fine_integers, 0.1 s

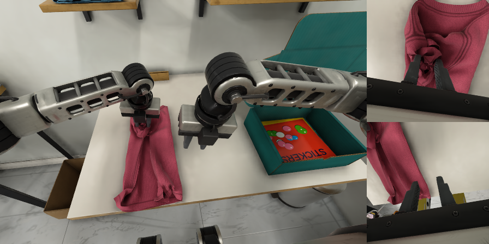R 326 -70 902, 9 17 -98, -9 -98 -18, 34. L 485 82 820, 18 14 -97, -8 -99 -15, 27. Base. Head -8 50. Camera 116 -11 1247, 64 -9 -77, -14 -99 0
32605,-6981,90229,-29573,1497,-1277,3375,48522,8175,82013,-29805,1382,-2583,2729,0,0,0,-1389,8738

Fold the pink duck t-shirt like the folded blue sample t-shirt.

32604,-6980,90229,-29573,1499,-1277,3375,48522,8176,82013,-29810,1393,-2583,3029,-20,0,-4,-1387,8737
